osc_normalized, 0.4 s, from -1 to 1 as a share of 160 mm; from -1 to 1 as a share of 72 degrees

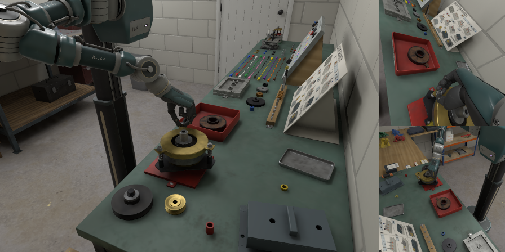R 379 -201 121, 0 0 -100, 77 64 0, 6, tips 14 36 124, 23 57 125, 6 56 125, -10 42 56, -22 42 51. Base. Camera 713 -848 534, -37 78 -51, 91 42 -2

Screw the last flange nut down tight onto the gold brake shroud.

[0.002, 0.001, 0.001, -0.004, 0.003, -0.414, 1.00, 0.000, 0.000, 0.000, 0.000, 0.000, 0.000, 0.000, 0.000, 0.000, 0.000, 0.000, 0.000, 0.000, 0.000, 0.000, 0.000, 0.000, 0.000]
